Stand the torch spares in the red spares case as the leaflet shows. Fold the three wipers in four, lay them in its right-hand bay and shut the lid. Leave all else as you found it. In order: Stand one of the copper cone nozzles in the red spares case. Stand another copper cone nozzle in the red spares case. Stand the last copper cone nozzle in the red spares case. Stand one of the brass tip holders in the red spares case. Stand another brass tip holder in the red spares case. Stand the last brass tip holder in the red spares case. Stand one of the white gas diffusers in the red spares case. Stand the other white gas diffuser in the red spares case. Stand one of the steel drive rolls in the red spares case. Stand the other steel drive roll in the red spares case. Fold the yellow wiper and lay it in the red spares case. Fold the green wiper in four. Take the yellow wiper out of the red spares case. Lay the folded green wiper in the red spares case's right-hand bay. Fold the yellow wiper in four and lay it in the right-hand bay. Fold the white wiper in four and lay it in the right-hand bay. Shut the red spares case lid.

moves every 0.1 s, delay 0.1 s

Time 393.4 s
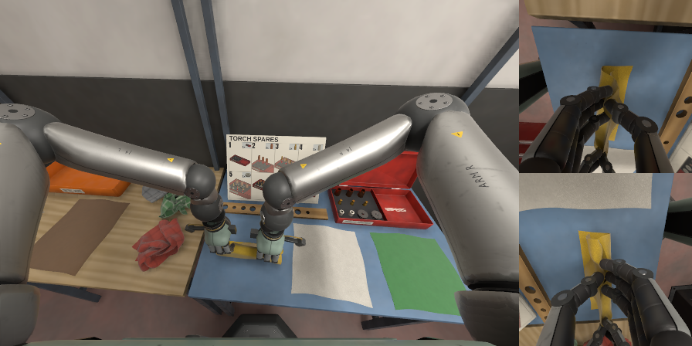C545 R506646307493600501490500400000t500489646i523501645m500506648r477499646e574539320 L472647311506600499510500599000t500509646i523501645m500492649r477502646e403541312 E500545

R500495501 L501495501
R500495501 L500494502
R501494502 L500493503
R501494503 L501493504
R501495504 L501493505501499500500
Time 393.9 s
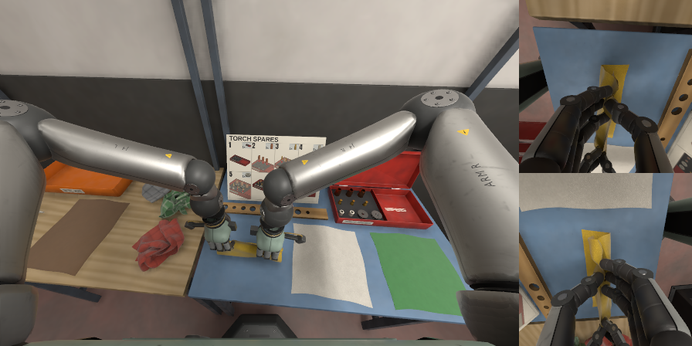C545 R506644308493600501490500400000t500489646i523501645m500506648r477499646e575538320 L472644313506600499510500599000t500509646i523501645m500492649r477502646e403539311 E500545

R501496505 L501494505
R501496506 L501496506500500500500
R501497506 L501497506
R501498505 L501497506
R501499505 L501498506
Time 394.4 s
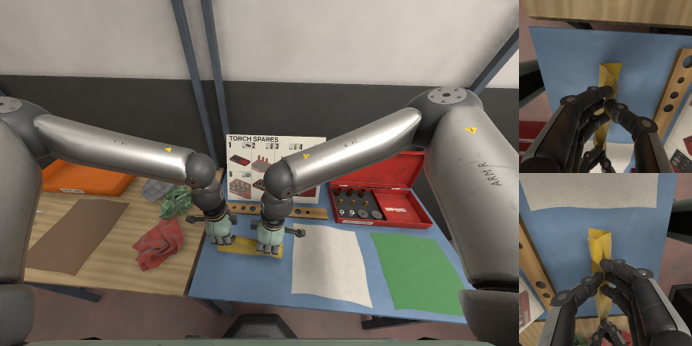C545 R506642312493600501490500400000t500489646i523501645m500506648r477499646e576537320 L472642317507600499510500600000t500509646i523501645m500492649r477502646e403538311 E500545

R501499504 L501498504
R501499502 L501499502
L501499501
hold
hold
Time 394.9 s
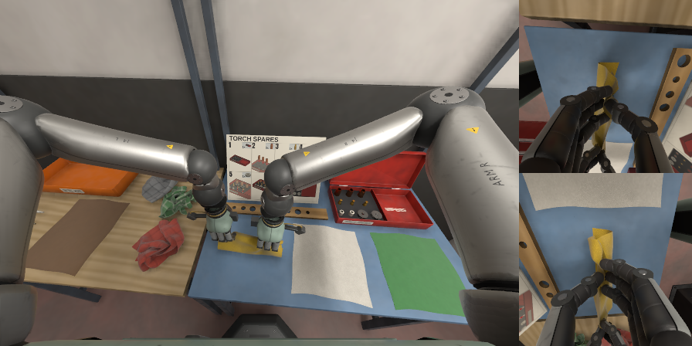C545 R506642313493600501490500400000t500489646i523501645m500506648r477499646e576537319 L473642319507600500510500600000t500509646i523501645m500492649r477502646e403537311 E500545

hold
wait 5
R500500498502500500500 L500500498502500499500
R500501497504500499500 L500501497505500499500
R500502496506500499500 L499503495507500499500e499499499
R500503495508500499500 L499504494508500499500
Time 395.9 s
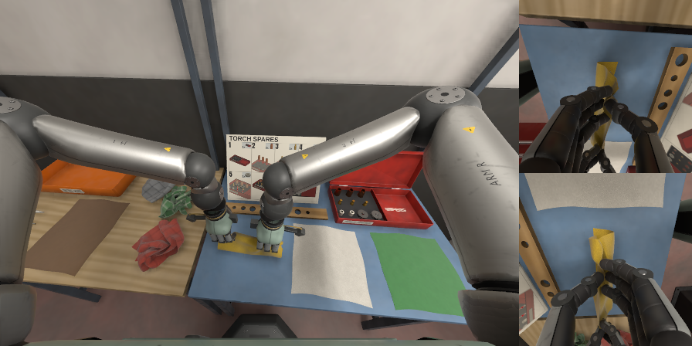C545 R506643313494600506490506401000t500489646i523501645m500506648r477499646e574536320 L473643318508600506510494599000t500509645i523501645m500492649r477502646e403537311 E500545

R500505493509500499500 L500506494508500499500
R500506492508500499500 L500507493508500499500
R499506491506500500500 L499508492506500499500
R499506492505500500500e487502502 L499507491505500500500
R500507492504500499500e486502502 L500507491504500500500
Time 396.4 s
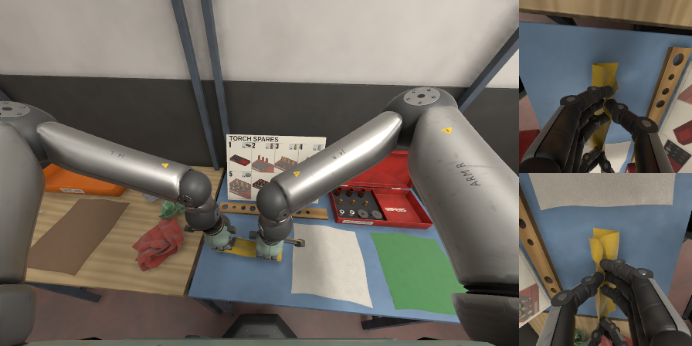C545 R506646309495598519491519402000t500489646i523501645m500506648r477499646e566538321 L472647315509598518510481598000t500509645i523501645m500492649r477502645e403540312 E500545

R501507492504500499500e487505502 L500507490504500500500
R501508491503500500500e488506501 L500507491503500499500
R500508491502500500500e489506501 L500507492502500499500
R500507492e493508501 L500508492501500500500
R500507492 L500508492
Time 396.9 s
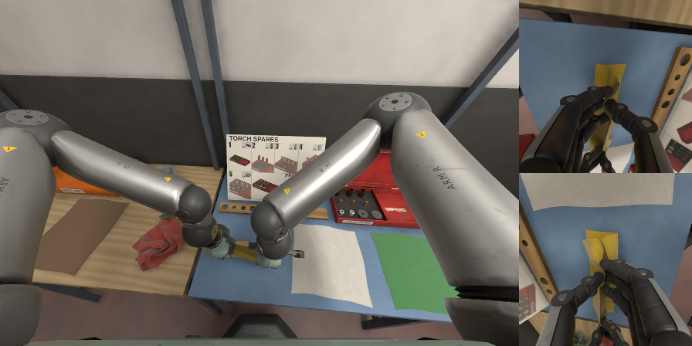C545 R506650306496597524491523403000t500489646i523501645m500506648r477499646e559540322 L472651311510597523509476597000t500509645i523501645m500492649r477502645e405544313 E500545

R501508493499500500500 L500508492499500500500
R501508493 L500507492
R500507493499500500500 L500507492499500501500
R500506493499500501500 L500507492
R500506494 L500506494499500500500
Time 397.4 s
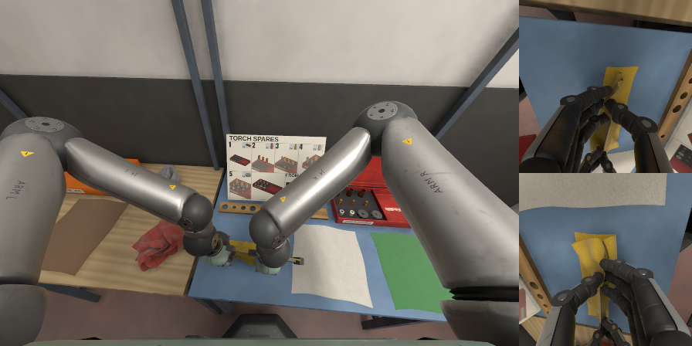C545 R505655302495597522491522403000t500489646i523501645m500506648r477499646e558544322 L472656307509597521510478597000t500509645i523501645m500492649r477502645e406548314 E500545

R501505494499500500500 L501505495
R501503495 L500503496
R501502497 L500502496
hold
hold
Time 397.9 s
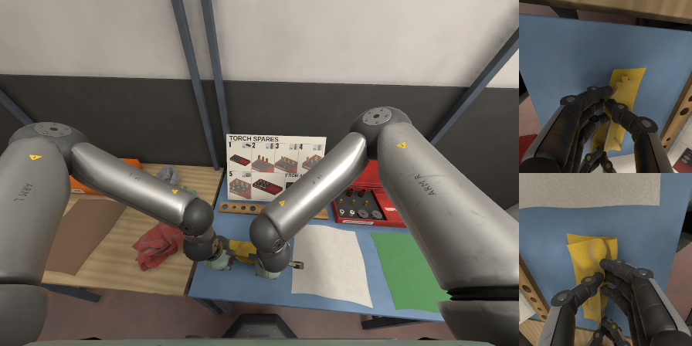C545 R505657301495598521491521403000t500489646i523501645m500506648r477499646e557546323 L472658305510597520510479597000t500509645i523501645m500492649r477502645e406550314 E500545

hold
R500499497498500500500 L500498498498500500500
R500498495496500501500 L500498496496500501500
R500497493494500501500 L500497493494500501500
R500496491492500501500 L500496491492500501500
R500497489491500501500 L500496491490499501500
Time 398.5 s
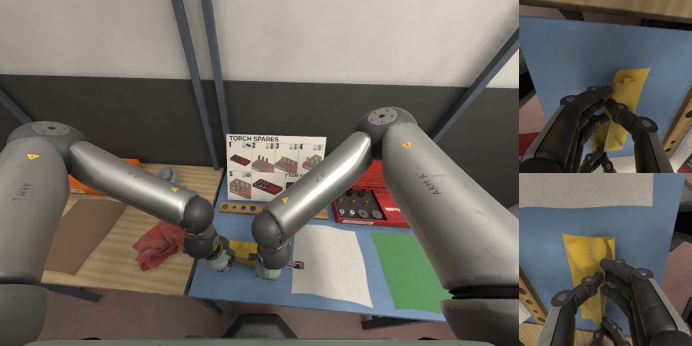C545 R505656299495599514491514401000t500489646i523501645m500506648r477499646e562546323 L471657303509599513510486599000t500509645i523501645m500492649r477502645e405549314 E500545

R500498489490500501500 L500496491490499502500
R500498490490501501500 L500498490490500502500
R500499490491501502500 L500499490490500501500
R500500489491500502500 L499500490491500501500
R500500490491500501500 L499500490491500501500e500499500
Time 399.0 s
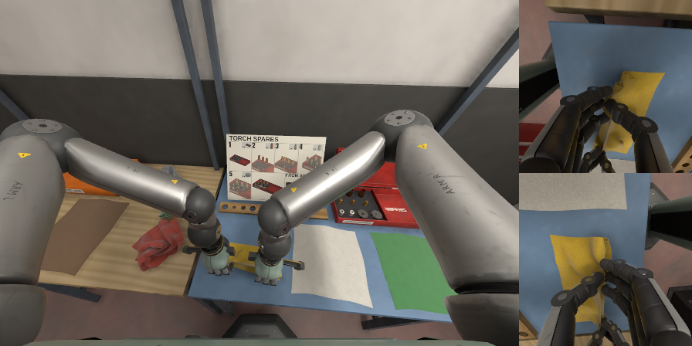C545 R505655293492600496490496401000t500489646i523501645m500506648r477499646e569549322 L471656298506600495509505599000t500509645i523501645m500492649r477502645e404548313 E500545

R500500492493500500500 L500500492493500501500
R500501494495500500500 L500500495496500500500
L500500496498500500500
hold
R501499499
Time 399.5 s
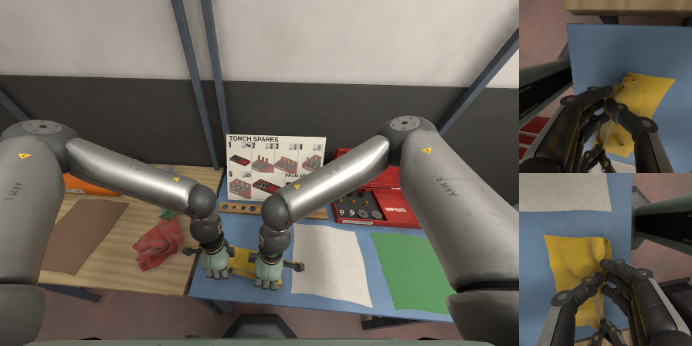C545 R505656290492599487490486402000t500489646i523501645m500506648r477499646e571550322 L471656295505599486510514599000t500508645i523501645m500492649r477502645e405548313 E500545

hold
R501499499
R501497500 L500497500
R501495500 L500495501
R501493501 L501493502
R501491502 L501491502
R501488504e505488499 L500488503
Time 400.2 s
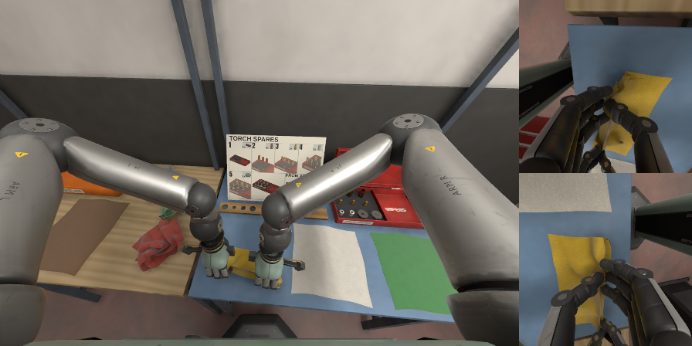C545 R505654291492599487490486401000t500489646i523501645m500506648r477499646e572548322 L471654296506599486510514599000t500508645i523501645m500492649r477502645e404547313 E500545

R501486504e503487498 L500485503
R500485504e506487499 L501484504
R501484504 L501484504
R501483504 L501484503
R501484503 L501484502499500500500
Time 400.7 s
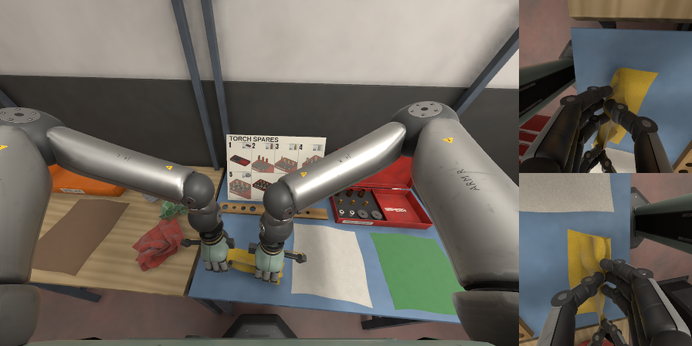C545 R505646293492599487490486401000t500489646i523501645m500506648r477499646e574541321 L471647298505599486510514599000t500508645i523501645m500492649r477502645e403541312 E500545

R501483503 L500483502
R500483502499500501500 L500483501
R500484501 L500483500499500500500
R501483500 L501483499
R501483499499500500500 L501483499499500500500
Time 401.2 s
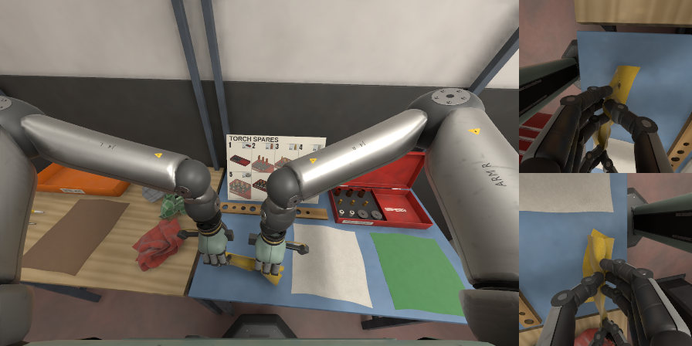C545 R505637295491599486490485402000t500489646i523501645m500506648r477499646e577536319 L471638299506599484510515598000t500508645i523501645m500492649r477502645e401535309 E500545

R500483499 L500483499e499487495
R500484499499500500500 L500483499499500501500
R501485499 L500484498
R501486499499500500500e502489496 L501487498499500500500
R500488499 L501489499
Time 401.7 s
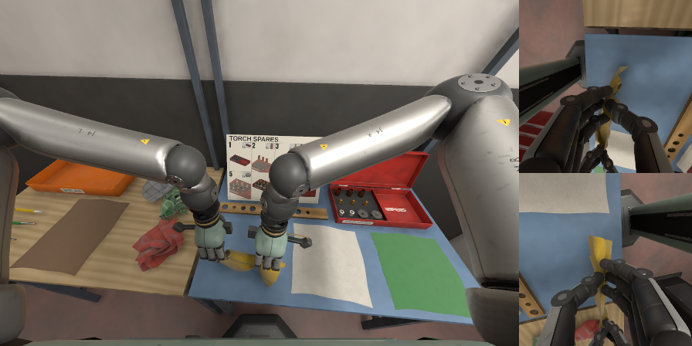C545 R505628295491598485490484402000t500489646i523501645m500506648r477499646e579530317 L471629299505598483510517598000t500508645i523501645m500492649r477503645e400529307 E500545

R500492499 L500491499
R500494499 L500494498499500500500
hold
hold
hold
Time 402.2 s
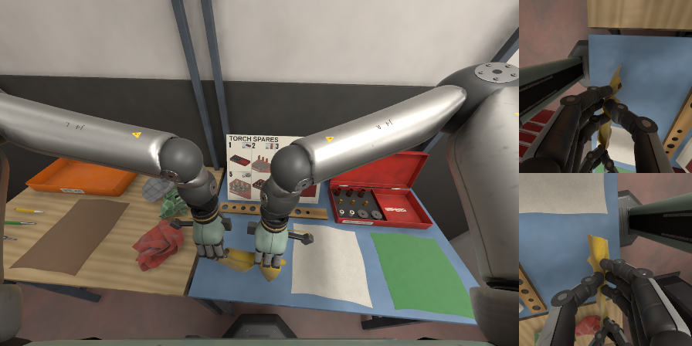C545 R505625295491598484490483402000t500489646i523501645m500506648r477499646e580528316 L471626299505598482510518598000t500508645i523501645m500492649r477503645e400528306 E500545

L500499499
hold
hold
R501499499
hold
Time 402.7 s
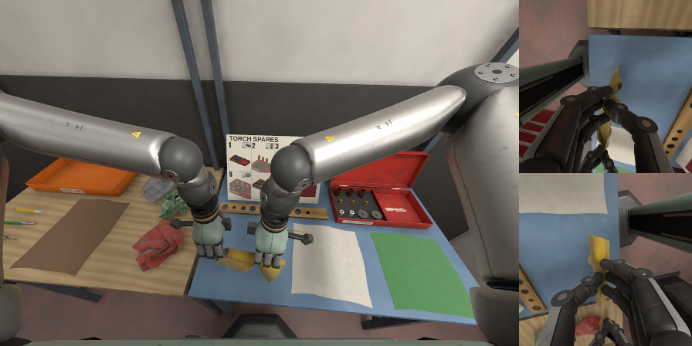C545 R505625295491598484490483402000t500489646i523501645m500506648r477499646e580528316 L471626299505598482510518598000t500508645i523501645m500492649r477503645e400528306 E500545

hold
hold
hold
hold
R501501500499500500500 L501501500
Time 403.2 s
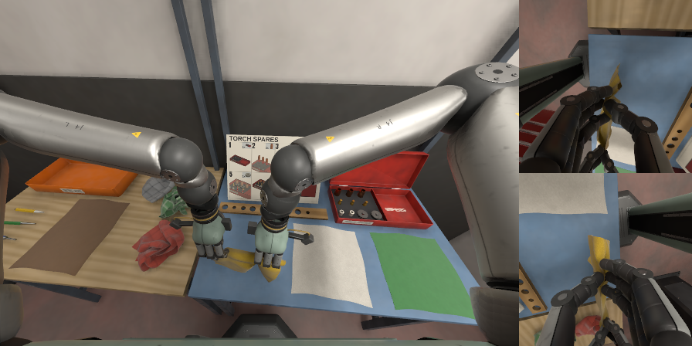C545 R505625295491598484490483402000t500489646i523501645m500506648r477499646e580528316 L471626299505598482510518598000t500508645i523501645m500492649r477503645e400528306 E500545

R501503501 L501502501
R501504501499500500500 L501503502499500500500
R500504502499500500500 L500504502
R500505503499500500500 L500506502499499501500
R501507503498500500500 L500507503499499501500
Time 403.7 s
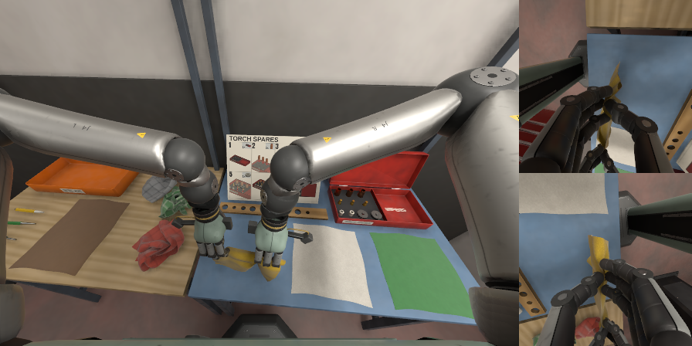C545 R505627296491598482490481402000t500489646i523501645m500506648r477499646e580530317 L471628300505598480510519598000t500508645i523501645m500492649r477503645e400529307 E500545

R502508504498500500500 L501508504498500500500
R502509505498500500500 L501509505498500500500
R501510506498500500500 L501510506498500500500
R501510507498500500500 L501510507498500500500
R501511508498500500500 L501510508498500501500
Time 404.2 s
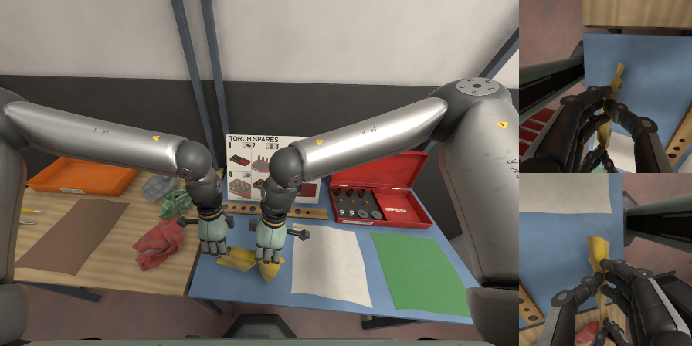C545 R505632299491597478490477403000t500489646i523501645m500506648r477499646e580534318 L472633303505597476509523597000t500508645i523501645m500492649r477503645e402533309 E500545

R501511508497500501500 L501510508498500501500
R502511509 L501510509498500500500
R502510510498500500500 L501510509
R501509510 L500510510499500500500
R501510509499500500500 L500510510498500500500
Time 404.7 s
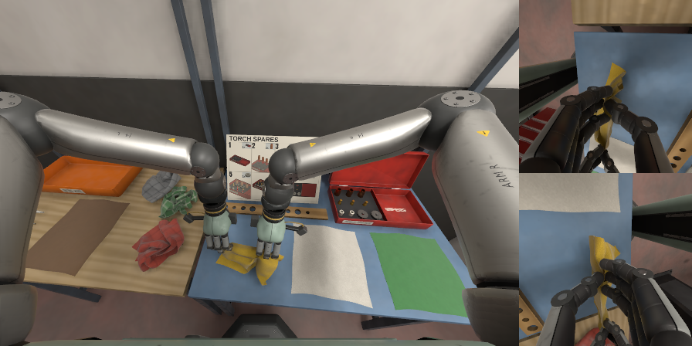C545 R506638305491596473491472404000t500489646i523501645m500507648r477499646e580539319 L472639308504596473509527596000t500508645i523501645m500492649r477503645e405537312 E500545

R501510509498500500500 L501510510498500500500
R501510510498500500500 L501509510498500501500
R502509510498500501500 L501509510
R502509510 L501509510499500500500e509503504
R502510510499500500500 L501509510498500500500
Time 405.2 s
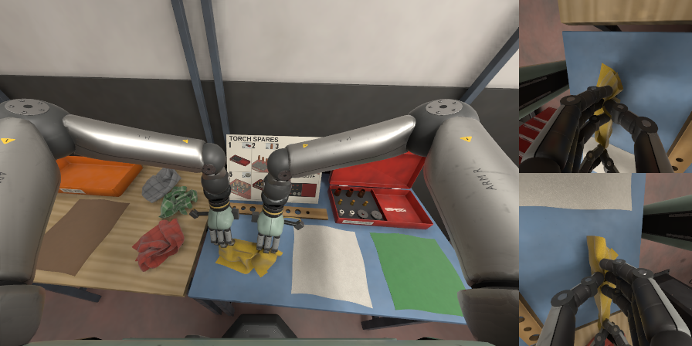C545 R506644311490595469491468406000t500489646i523501645m500507648r477499646e579543320 L472645314504595469509531595000t500508645i523501645m500492649r477503645e410540314 E500545

R501510510498500500500e492503502 L501509511
R501509511498500500500e492504502 L501509510498500500500
R501509511498500500500e493507502 L500509511
R501510510e493508502 L500509511499500500500
R502509510499500500500e494507502 L501509510498500501500
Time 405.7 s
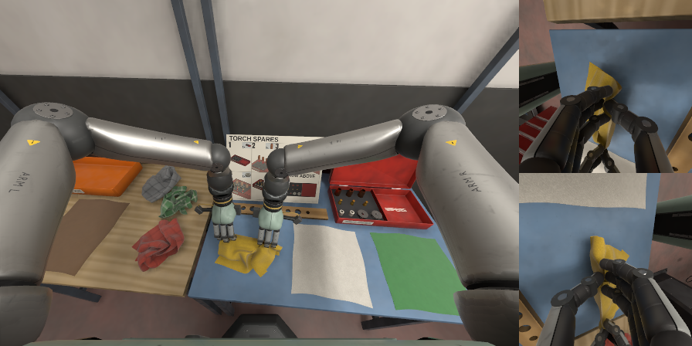C545 R506649317490593466491465407000t500489646i523501645m500507648r477499646e576545321 L473650321504594465509534594000t500508645i523501645m500492649r477503645e414543317 E500545

R502508511498500500500e492507502 L501508511498499501500
R502509511498500500500e491507502 L501508511498500500500
R502509511e493507502 L501508511
R502508511499500500500e492505502 L501508511499500500500
R501507511 L501507511
